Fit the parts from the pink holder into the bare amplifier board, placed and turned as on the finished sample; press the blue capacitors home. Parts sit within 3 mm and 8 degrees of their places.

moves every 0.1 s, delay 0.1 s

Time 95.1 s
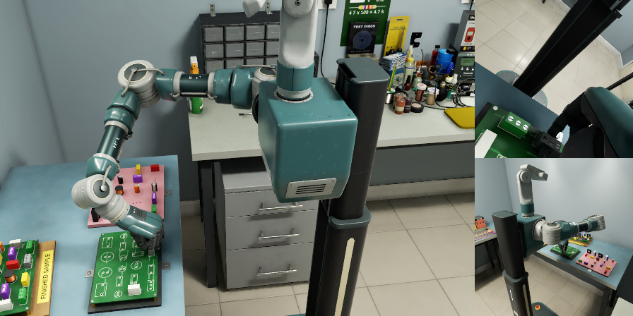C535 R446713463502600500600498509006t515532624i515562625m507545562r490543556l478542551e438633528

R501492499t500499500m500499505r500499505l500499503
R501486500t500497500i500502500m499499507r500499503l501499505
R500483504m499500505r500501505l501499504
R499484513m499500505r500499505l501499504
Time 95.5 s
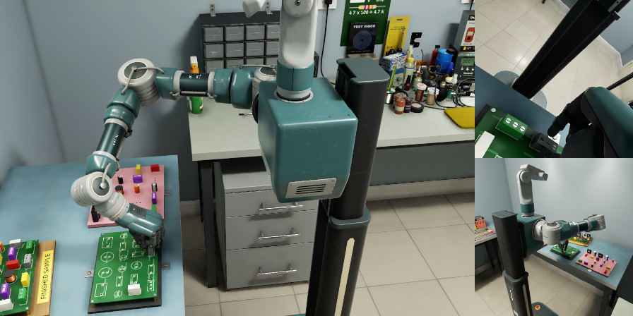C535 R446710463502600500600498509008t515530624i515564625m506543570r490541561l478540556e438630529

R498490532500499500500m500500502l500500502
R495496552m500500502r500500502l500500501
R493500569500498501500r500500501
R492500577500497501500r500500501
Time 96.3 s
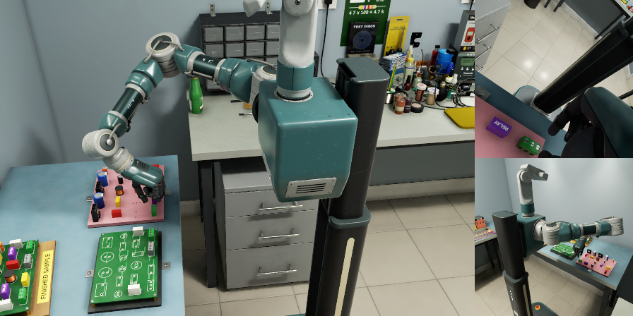C535 R440706508500600499599500513010t515529624i516565625m506543574r490540566l478539559e455625565

R498512521
R499511508
hold
R501502499
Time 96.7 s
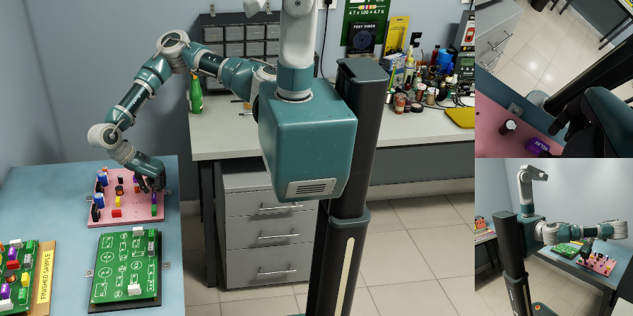C535 R439711516500600500599500514010t515529624i516565625m506543574r490540566l478539559e457627567

hold
hold
R502504499500499500500
R502508499
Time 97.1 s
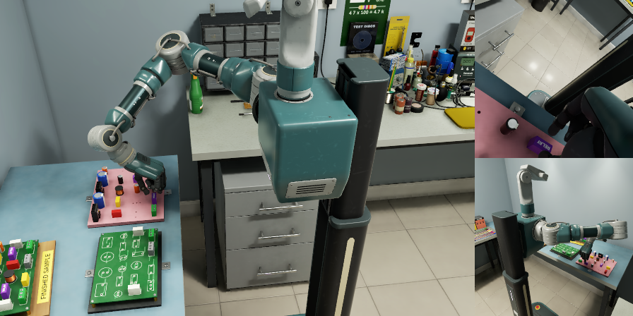C535 R439711516500600500599500514010t515529624i516565625m506543574r490540566l478539559e457627567

R502511499
R501510499t500501501i500497500
R501507500t500504501i500495500
R501504500t500504500i500495500
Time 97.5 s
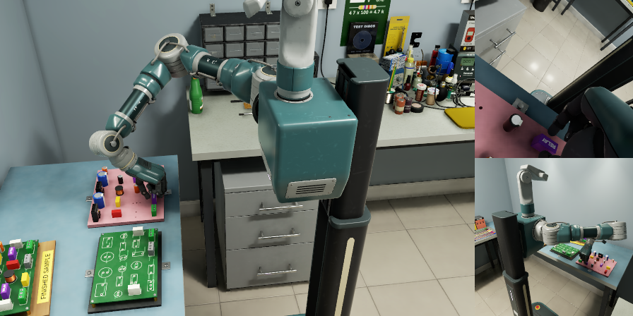C535 R440715516500600500599500515009t515529624i516564626m506543574r490540566l478539559e456629566

Rt500506500i500494500
Rt500506500i501494500
Ri501494500
Rt500505498i501494498
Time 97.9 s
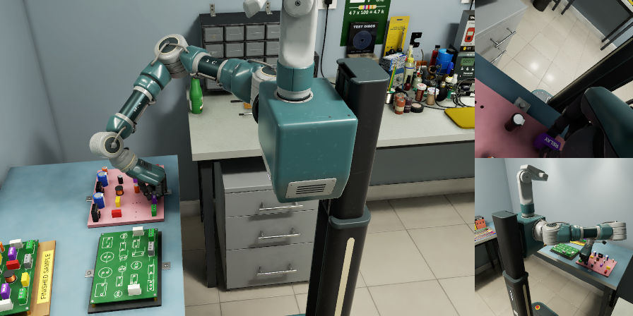C535 R439716516500600500599500515002t515534625i516559626m506543574r490540566l478539559e456629566

Rt501512495i502488494m500500497r500500497l501500498
R501495499t502517493i503483492
R501486499m500500497r500500497l501500497
R500476497t502517494m500500497r500500497
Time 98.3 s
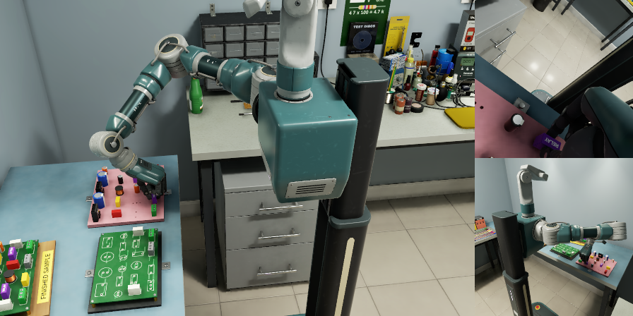C535 R439715516500600500599500515001t515535624i516557625m506543572r490540563l479539557e456629566

R501468492i502484494m500500497r500500497l501500498
R501469480m500500497r500500497l500500498
R500478463500501499500e485490481
R499489446m500500497r500500497l500500498e474494465
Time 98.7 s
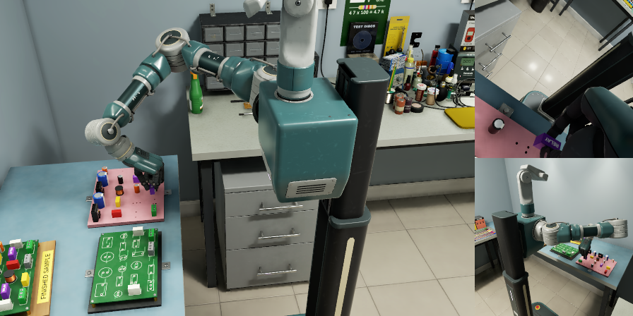C535 R440704512500600500599501515001t515535624i516557625m506544568r490540560l479539555e457625567

R499496434500501499500
R501499429500501499500m500500497r500501498l500501498
R501500427
R501500427499502500500t503517494m500501497r499501499l500501499
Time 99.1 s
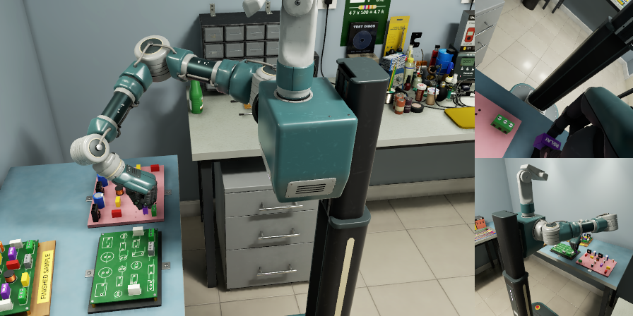C535 R439702486502600500599498513001t515535624i516557625m506544565r490540558l479540553e445624549

R501500427
R500499428499501499500r500501499l500501499
R500500430500501499500e490508436
R500504439e495507443
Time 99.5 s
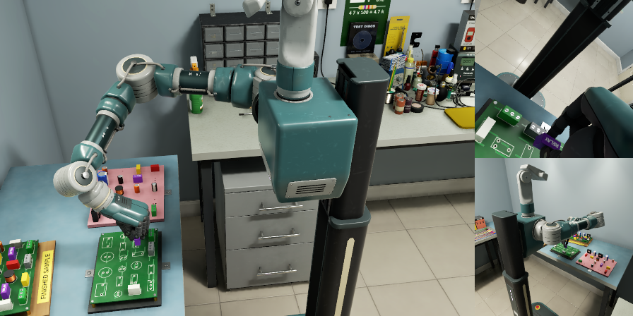C535 R440702457503600500599497512001t515535624i516557625m506545563r490541557l478541552e438628525

R501511454r499501499
R501516472499501500500
R501518488
R500515497
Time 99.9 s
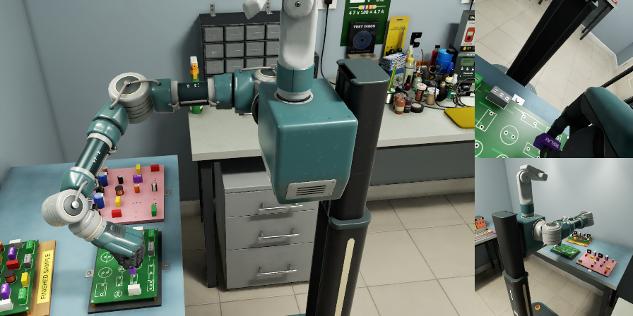C535 R440706440504600500599496510001t515535624i516557625m506545563r490542556l478541551e437632506

R500508500
hold
hold
R501499500500500501500
R502500500499499502500
